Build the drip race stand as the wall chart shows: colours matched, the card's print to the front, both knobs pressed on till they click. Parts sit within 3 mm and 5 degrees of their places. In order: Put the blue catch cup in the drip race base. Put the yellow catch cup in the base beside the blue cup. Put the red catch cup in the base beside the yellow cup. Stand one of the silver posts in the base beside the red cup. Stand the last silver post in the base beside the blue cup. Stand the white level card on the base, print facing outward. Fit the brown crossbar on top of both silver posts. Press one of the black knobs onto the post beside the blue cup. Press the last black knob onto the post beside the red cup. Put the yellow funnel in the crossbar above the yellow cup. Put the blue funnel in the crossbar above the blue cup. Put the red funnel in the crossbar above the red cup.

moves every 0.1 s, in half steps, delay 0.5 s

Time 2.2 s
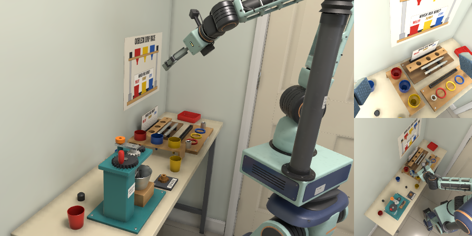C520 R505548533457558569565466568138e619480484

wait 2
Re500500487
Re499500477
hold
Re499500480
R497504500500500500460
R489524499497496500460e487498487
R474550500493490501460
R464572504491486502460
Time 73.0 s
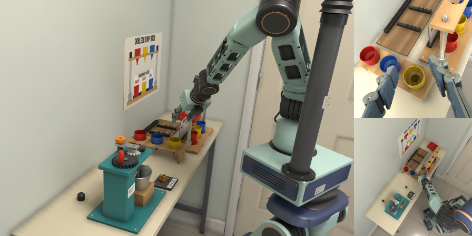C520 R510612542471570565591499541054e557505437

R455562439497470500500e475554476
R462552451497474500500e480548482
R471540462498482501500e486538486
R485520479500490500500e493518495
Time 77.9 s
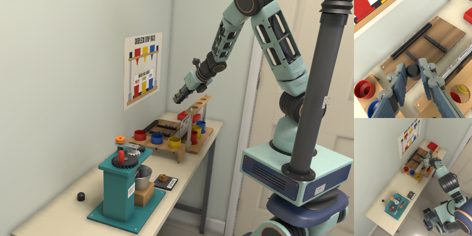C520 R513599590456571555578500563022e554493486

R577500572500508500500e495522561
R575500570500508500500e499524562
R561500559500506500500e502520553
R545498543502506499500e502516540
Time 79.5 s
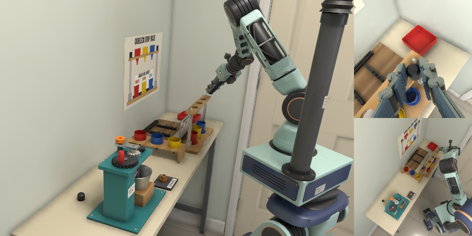C520 R549599630463571560585500552022e552503517

R500512500
R500516500
R500516500
R500516500
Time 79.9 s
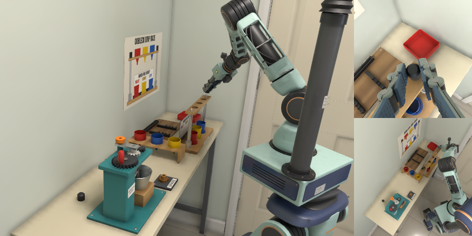C520 R546599636463571560585500552022e550506521

R500512500
R500510500
R500508500
R498512501
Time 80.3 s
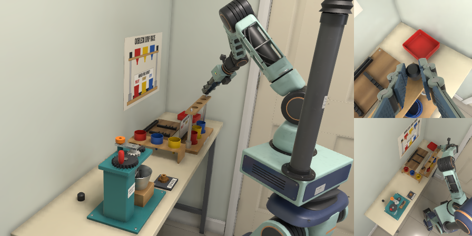C520 R546602636463571560585500552022e550507522

hold
hold
R499506498
R500500497
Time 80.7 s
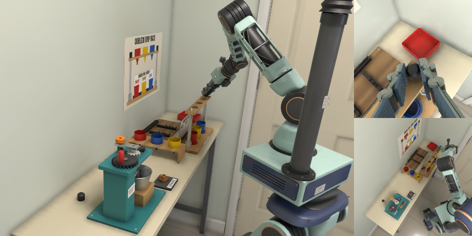C520 R546604636463571560585500552022e549509523

R500498497
R500496500
R500494500
R500494500
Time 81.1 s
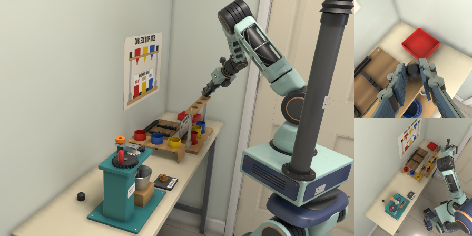C520 R546604636463571560585500552022e549509523

hold
hold
R500502500
R500504500
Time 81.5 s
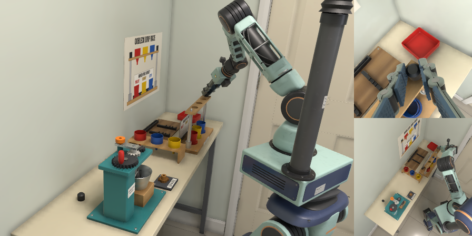C520 R546604636463571560585500552022e549508523

R500504500
hold
hold
R500500500500500500515
hold
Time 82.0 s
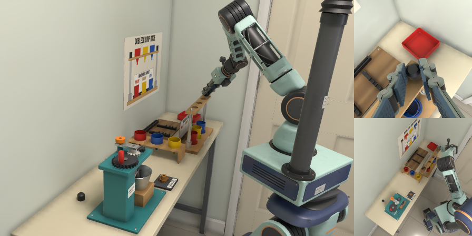C520 R546604636463571560585500552022e549508523

hold
hold
hold
hold
R499476498e503492487
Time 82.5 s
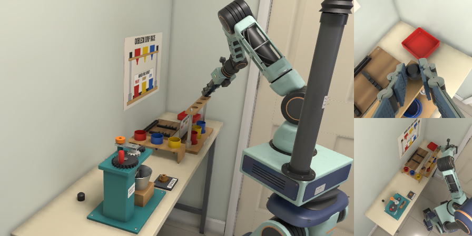C520 R546604636463571560585500552029e549509523

R495452491500498500500e508478475
R479450468500488500500
R460466445500478500500
R445486423500472500500
R438498411500468500500
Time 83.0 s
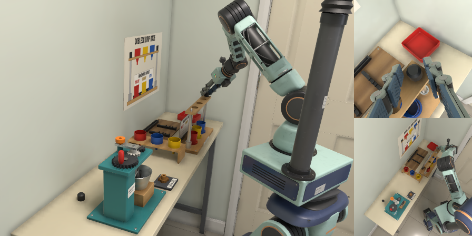C520 R546604636463571560585500552038e549509523

R434508407500466500500e509478464
R435516408498466501500e504486471
R435522408498464501500e504490476
R437524410500464500500e502494480
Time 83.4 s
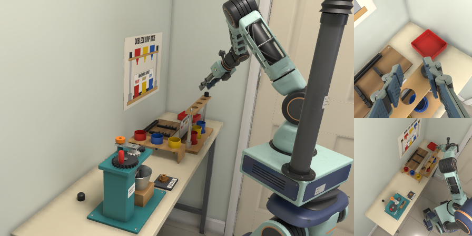C520 R540595628457571556579500561038e553500513

R438526411500466500500e497498484
R439528413497466500500e493500488
R438530411497466500500e488504489
R439532410500466500500e486508489
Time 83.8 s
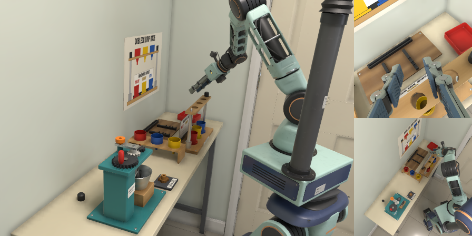C520 R526597607444571543561500579038e555496506

R441530412500466500500e484510490
R439532410498464501500e480512491
R440530414498466501500e477514491
R439530413500466500500e476516486
